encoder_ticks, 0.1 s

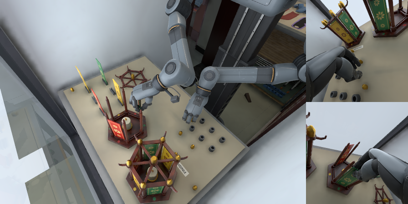R joints 42 2 -62 58 -6 -81 103, 619 19 192, 12 -4 -99, 82 -57 12, 0, tips 16 38 123, 24 54 125, 6 55 124, -14 42 57. L joints -1 27 -55 96 -24 -70 92, 421 131 86, -1 0 -100, -90 -43 1, 13, tips 16 -32 123, 25 -62 124, 6 -62 125, -13 -40 66. Torso joints 898. Base. Camera 827 353 748, -39 -47 -79, -80 60 4
2521,2072,1337,2708,1980,1121,3221,0,16,38,123,24,54,125,6,55,124,-14,42,57,2036,2358,1419,3137,1780,1255,3093,13,16,-32,123,25,-62,124,6,-62,125,-13,-40,66,898,0,0,2048

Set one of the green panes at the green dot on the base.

2520,2072,1337,2707,1980,1123,3221,3,16,36,123,24,56,125,6,57,124,-13,42,57,2036,2358,1419,3137,1780,1254,3092,13,17,-32,123,25,-61,124,6,-62,124,-13,-40,67,898,0,0,2048
